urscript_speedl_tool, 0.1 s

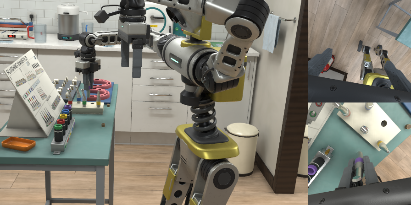R -266 486 1705, 0 100 1, 55 -1 84, 17. L -51 236 1029, 0 100 0, -30 0 95, 110. Base. Camera 626, 1 30 95, 100 -5 0

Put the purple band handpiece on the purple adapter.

speedl(in_tool([-0.105, -0.216, -0.058, -0.05, 0.02, 1.47]), a=5) # right
rq_move(254) # right
speedl(in_tool([0.000, 0.000, 0.000, 0.00, 0.00, 0.00]), a=5) # left
rq_move(0) # left
set_base([0.000, 0.000, 0.00])
